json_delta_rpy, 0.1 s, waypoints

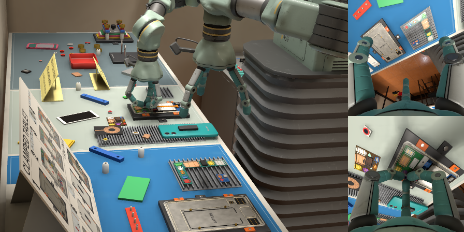R 467 -186 32, 0 0 -100, -100 -2 0, 8, tips 0 -12 133, 10 5 132, -11 6 133. L 409 262 221, 0 0 -100, 0 -100 0, 142, tips 0 82 147, 71 -41 147, -71 -41 147. Base. Camera 786 1410 696, -23 -89 -39, -97 22 6

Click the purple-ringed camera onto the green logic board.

{"right": {"position": {"x": 0.5, "y": 0.7, "z": -5.0}, "grip": 0.00, "thumb": {"thumb_x": 0.0, "thumb_y": 3.4, "thumb_z": -2.7}, "index": {"index_x": -5.9, "index_y": -3.7, "index_z": -4.3}, "middle": {"middle_x": 6.1, "middle_y": -3.5, "middle_z": -4.5}}, "left": {"position": {"x": -0.2, "y": -0.2, "z": 0.2}, "rotation": {"roll": 0.0, "pitch": -0.1, "yaw": 0.0}}, "base": {"forward": -0.5, "left": 0.1, "turn_left": 0.0}}
